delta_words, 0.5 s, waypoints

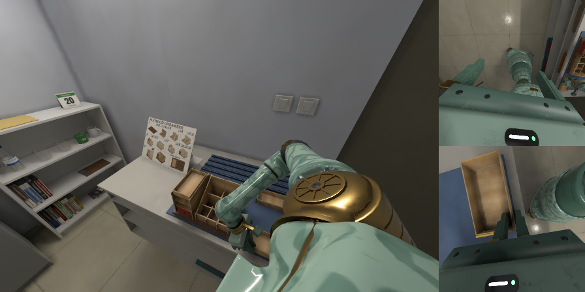R 124 630 260, 46 86 -20, -40 0 -92, 16. L -420 202 -34, 0 100 0, 62 0 78, 110. Base. Head -51 33. Camera 663, 0 54 84, 100 0 0

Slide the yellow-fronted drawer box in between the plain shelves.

R right 0 tipleft 1 close 16 L right 0 B500500500
